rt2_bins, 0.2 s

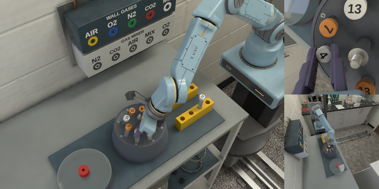R 754 56 124, 57 -14 -81, -65 -68 -34, 19. Base. Camera 1033 479 966, -35 -50 -79, -82 58 -1

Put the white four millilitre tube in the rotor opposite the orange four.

0 128 128 128 128 128 128 134 128 128 128
